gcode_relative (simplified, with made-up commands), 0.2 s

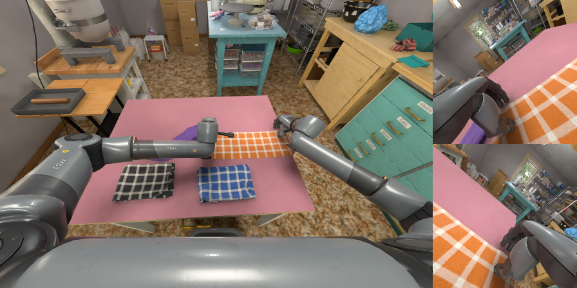R 606 -316 139, 17 -1 -99, 98 4 17, 37, tips 17 19 124, 26 73 125, 6 73 125, -15 73 121. L 591 21 138, 17 1 -99, -98 -4 -17, 36, tips 16 -20 124, 26 -73 125, 6 -73 125, -15 -73 121. Base. Head 0 54. Camera 121 0 696, 58 0 -81, 0 -100 0

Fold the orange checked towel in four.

T1 G91 G1 X5.0 Y0.1 Z0.4 A0.0 B0.0 C0.0 S35.8
T2 G91 G1 X5.0 Y0.6 Z0.2 A0.0 B0.0 C0.0 S35.7
